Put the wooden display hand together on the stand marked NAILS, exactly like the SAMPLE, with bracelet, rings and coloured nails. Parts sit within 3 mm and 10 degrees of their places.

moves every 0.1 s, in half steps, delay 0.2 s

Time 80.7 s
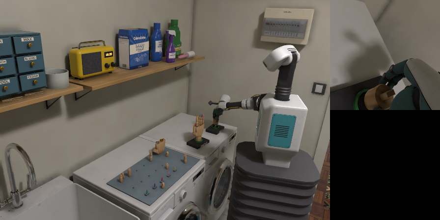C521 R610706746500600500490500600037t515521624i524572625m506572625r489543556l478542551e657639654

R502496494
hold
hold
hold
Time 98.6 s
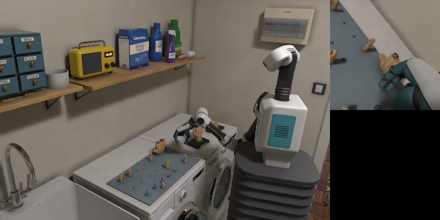C521 R534696628498600502403497522030t515525624i524569625m507569625r490541565l478539560e622689598

R499498497500500500500
hold
hold
hold
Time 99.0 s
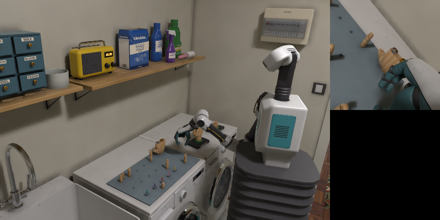C521 R535698629498600502403497525030t515525624i524569625m507569625r490541565l478539560e624689597

R501496498
B501504499
B503510497
B505517494
B507523492
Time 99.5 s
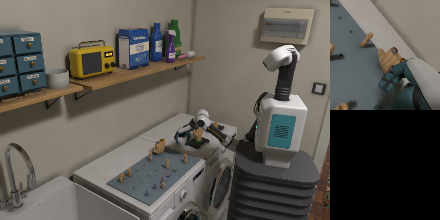C521 R535698629498600502403497526030t515525624i524569625m507569625r490541565l478539560e623689597

B509530490
B512537488
B514543485
B515548484
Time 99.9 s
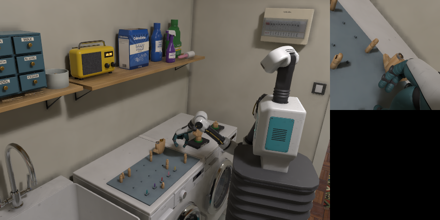C521 R531698621498600502404497528030t515525624i524569625m507569625r490541565l478539560e619689588

B516552483
B518556481
B519560479
B520563478
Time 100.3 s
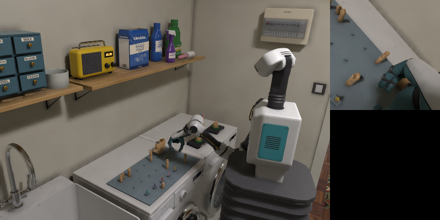C521 R523698607498600503406497533030t515525624i524569625m507569625r490541565l478539560e610689570

B521566478
B521566478
B522567477
B522567477
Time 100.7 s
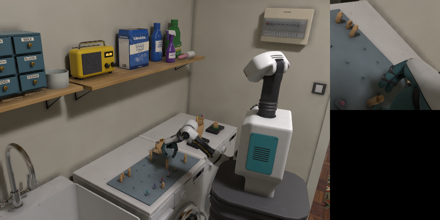C521 R512698589498600503408497539030t515525624i524569625m507569625r490541565l478539560e597689547

B521567477
B521567477
B520564478
B519561480
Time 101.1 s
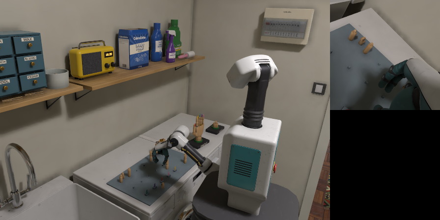C521 R500698572498600503411497546030t515525624i524569625m507569625r490541565l478539560e582689524

B519558481
B517553482
B516549483
B514544485
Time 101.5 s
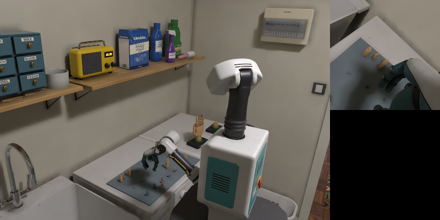C521 R487698556498600503414497551030t515525624i524569625m507569625r490541565l478539560e566689504

B512538487
B510533489
B508526491
B506519493
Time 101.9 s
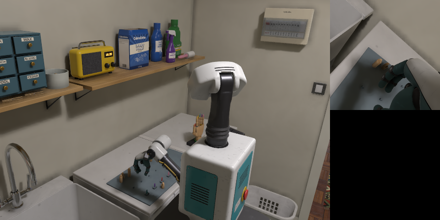C521 R477698546499600503416497555030t515525624i524569625m507569625r490541565l478539560e553689489

B503512496
B501506498
hold
hold
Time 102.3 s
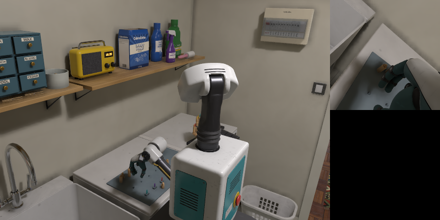C521 R474698542499600503417497556030t515525624i524569625m507569625r490541565l478539560e547689483

hold
hold
hold
hold
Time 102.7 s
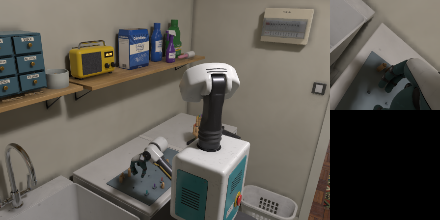C521 R474698542499600503417497556030t515525624i524569625m507569625r490541565l478539560e547689483

hold
hold
R504488499500508500500
R510480500500516500500
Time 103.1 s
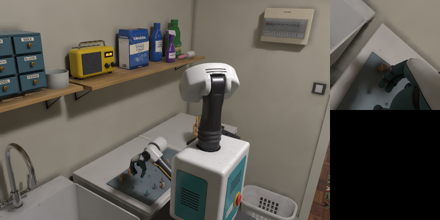C521 R474698542499600503417497556030t515525624i524569625m507569625r490541565l478539560e547689482

R520478503500530500500
R529482507500544500500
R535490509498550500500
R535494509498552500500
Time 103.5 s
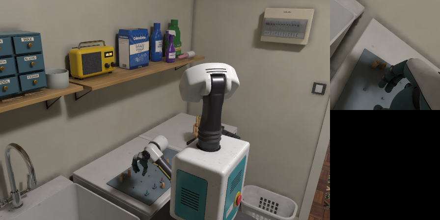C521 R477695543499600503427497569030t515525624i524569625m507569625r490541565l478539560e546689481

R535498509500552498500
R535500509500552498500
R537504509500552500500
R537506509498552500500
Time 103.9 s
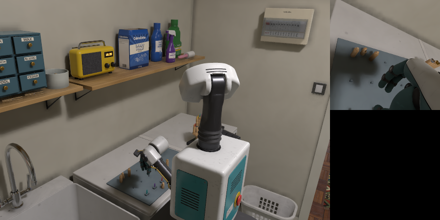C521 R485694545500600502458498591030t515525624i524569625m507569625r490541565l478539560e544690477

R535508509498552500500
R534508511500552498500
R535512509500552498500
R535514509500552500500
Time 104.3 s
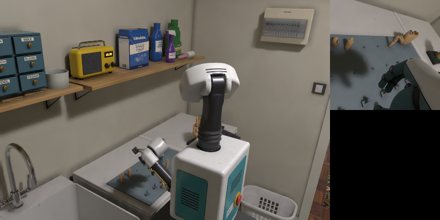C521 R493696548500600501495499600030t515525624i524569625m507569625r490541565l478539560e543690476

R535518509500552500500
R535522509500550500500
R533532508498548500500
R529538507498542500500
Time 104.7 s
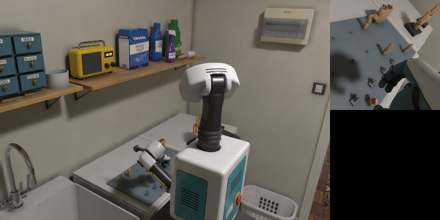C521 R500700550500600501533499595030t515525624i524569625m507569625r490541565l478539560e543690477

R519538505500530500500
R510532500500516500500
R502520499500506500500
R500508498
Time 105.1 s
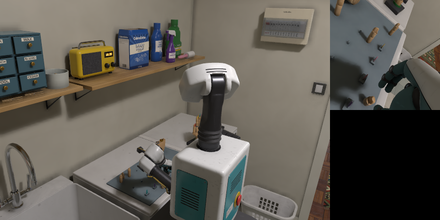C521 R505708552500600500556500583030t515525624i524569625m507569625r490541565l478539560e545690479

R499500498
hold
hold
hold
R499510498
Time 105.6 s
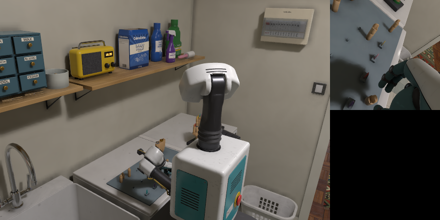C521 R506710552500600500557500582030t515525624i524569625m507569625r490541565l478539560e546690479

R498522500500502500500
R498536500
R498540500t500504500i500496500m500495500
R499536498
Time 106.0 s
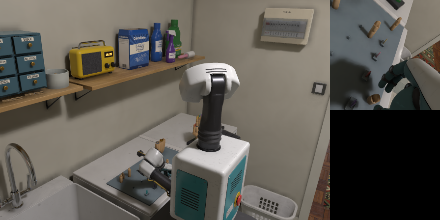C521 R505714552500600500558500581030t515525624i524569625m507569625r490541565l478539560e546690478

R500524498i500496500m500495500
R500512498t500503500i500495500m500495500
Rm500495500
Rt500503500i500495500m500495500
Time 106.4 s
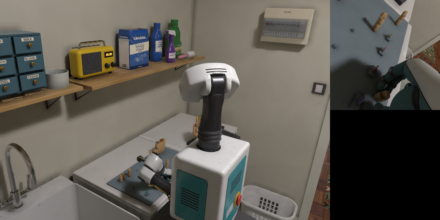C521 R505721552500600500558500581021t515528624i524565625m507563625r490541565l478539560e547690477

Rt500503500i500495500m500495500
Rt500503500i500495500m500495500
Rt500499500i499495500m499500500
Rt500504499i499498499m499498499
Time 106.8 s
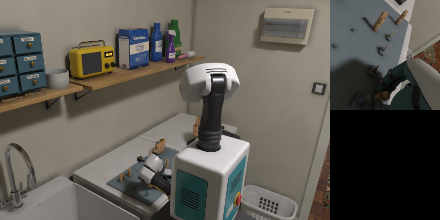C521 R505721552500600500558500581013t515531624i524559626m507558626r490541565l478539560e547691476

R498498500t501511497i499497498m500496497r500500498l501501498
Rr500500497
Rt501508498m500497499r500500497l501501497
Rt501508498i499496499m499496499r500500497
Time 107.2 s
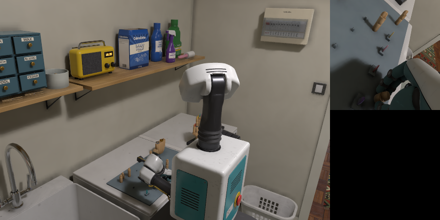C521 R505721552500600500558500581011t515532624i524558625m506556625r490541564l479539559e547691477

Rr500500497l500500498
Rt501510498i499495499m500495498r500500497l500500498
Rt501510497i499494498m500495498r500500497l500500498
Rl500501498
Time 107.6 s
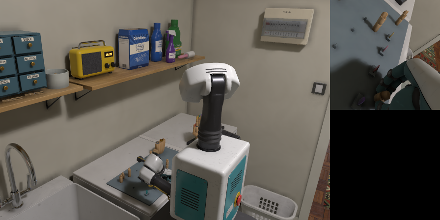C521 R505721552500600500558500581010t515532624i524558625m506556625r490541560l479540555e547690477

Rt501511497m500494498r500501497l500501498
Rl500501498
R499486498
R499468498500498500500r499501499l500501498
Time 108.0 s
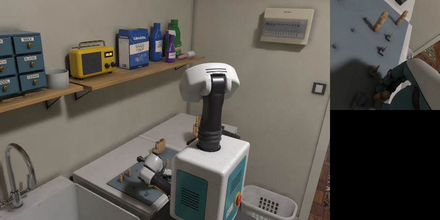C521 R505721552500600500558500581010t515532624i524558625m506556625r490541557l478541553e547690477

R489450501500486500500i498494498m499494497
R474446504500470500500t501512496r500501499
R462450505500456500500
R458458504500448500500
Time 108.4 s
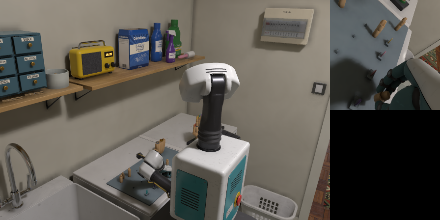C521 R504714552500600500552500585010t515532624i524558625m506556625r490542556l478542551e546690478

R455468505500446500500t501513496i499493497
R455474507502444500500
R455478507502444500500
R455478505500444500500m500494497
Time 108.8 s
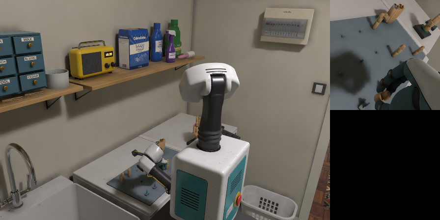C521 R495707554500600500518500598009t515533624i524558625m506556625r490543556l478542551e544690479

R455480505500444500500
R453482507500444502500
R455486507500444502500
R455486505500444500500
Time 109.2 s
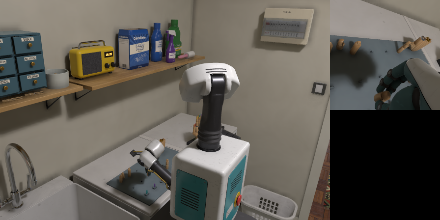C521 R484703556501600500472500596009t515533624i524558625m506556625r490543556l478542551e544688483

R455488505502444500500
R455490505500444502500
R455490507500444502500
R455490507500444502500
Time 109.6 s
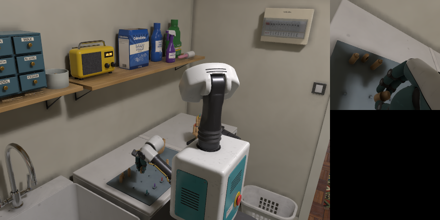C521 R476701558501600500440500580009t515533624i524558625m506556625r490543556l478542551e544687488

R455492505500444500500
R455494505500444500500
R453496505500444502500
R455496507500444502500
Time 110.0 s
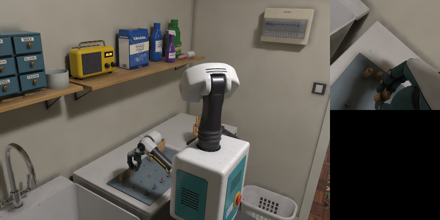C521 R466700559501600500413501549009t515533624i524558625m506556625r490543556l478542551e541682497

R455498507500442500500
R457500506500444500500
R458504504500446502500
R460508504500448502500
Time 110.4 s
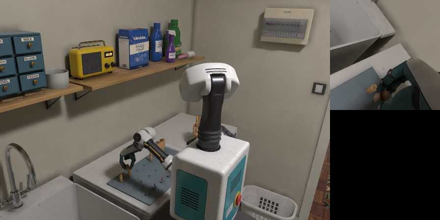C521 R456700561501600500400501509009t515533624i524558625m506556625r490543556l478542551e533675505

R466514504501458502500
R479520501502474500500
R492518498502488500500
R499510498
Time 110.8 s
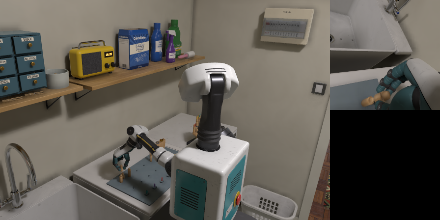C521 R449704563500600500403500476009t515533624i524558625m506556625r490543556l478542551e522665510

hold
R501498496500500500500
hold
hold
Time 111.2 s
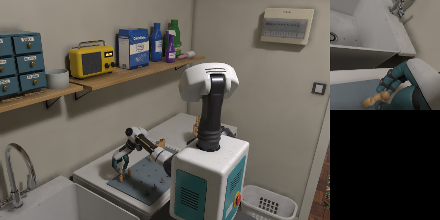C521 R448706563500600500404500473009t515533624i524558625m506556625r490543556l478542551e520664511

R500496498
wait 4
R503496497
hold
hold
R501496496
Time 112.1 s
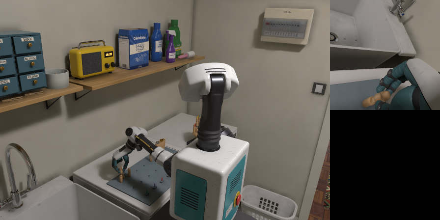C521 R448706563500600500404500473009t515533624i524558625m506556625r490543556l478542551e520664511

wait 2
R499502498503494503500
R499508498505492505500
R499510498505494505500
R500510498
R500510498
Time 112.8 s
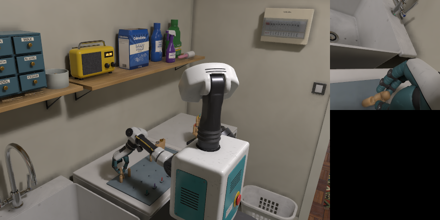C521 R448707563498600502405499470009t515533624i524558625m506556625r490543556l478542551e521664511

R501510496
R501510496
R501510496
hold
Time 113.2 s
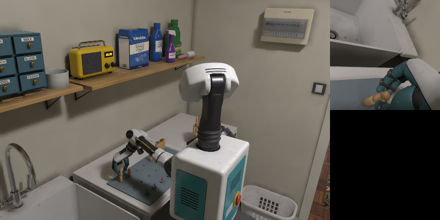C521 R448710563497600503405498469009t515533624i524558625m506556625r490543556l478542551e521665510

hold
Rt501510497i499495499m500495498
R500496498t500503499i500498499m500498499
Rt500499500i500501500m500501500
Rt500497500i500503500m500503500
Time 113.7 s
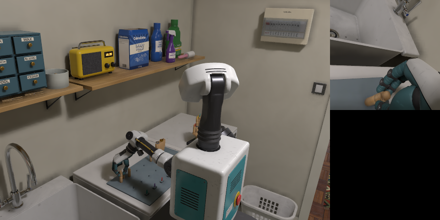C521 R448712563497600503405498469009t515532624i524558625m506556625r490543556l478542551e521665510

Rt500495500i500505500m500505500
Rt500493500i500508500m500512500r500500503l500498504
Rt500497500m500509500r500499503l500499503
Rr500498507l501498505
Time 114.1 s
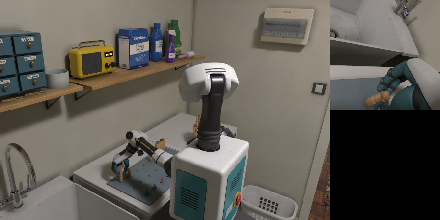C521 R448712563497600503405498469016t515529624i524561625m506559625r490543556l478542551e521665510

R501486496r500499504l501499502
R501470496l500500502
R502454500500506500500t500499500i499502500m500501500r500500502l500500502
R502448509498516500500
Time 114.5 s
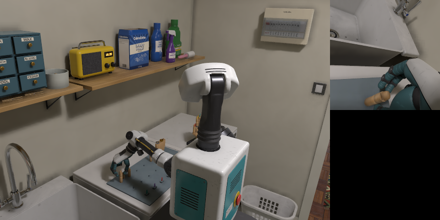C521 R448711563497600503405498469027t515526624i524567625m506568625r490541562l479540556e521665510

R504460517499530498500i500501500r500500502l500500502
R506484524497542497500r500500502l500500502
R507508529497548497500
R507522531497548497500
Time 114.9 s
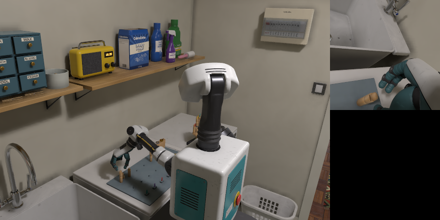C521 R448702565498600502402498480029t515525624i524569625m506569625r490541564l478540558e522665511

R506526524499540498500r500499501
R503526511500524500500
R501520502502510500500
R500512498
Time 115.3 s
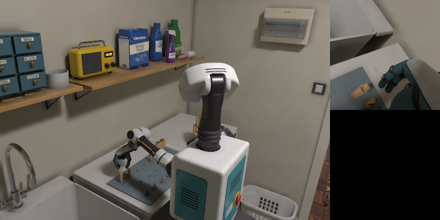C521 R450707572500600500401500513029t515525624i524569625m506569625r490540566l478540559e523667509

R500506498
R500500498500500500500
hold
hold
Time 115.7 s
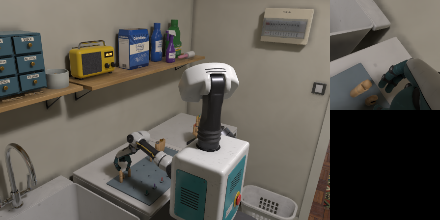C521 R450710572500600500401500517029t515525624i524569625m506569625r490540566l478540559e523668509

hold
R503508497500498500500
R503520497500496500500
R501534496500496500500
R499540496t500504500i500496500m500495500
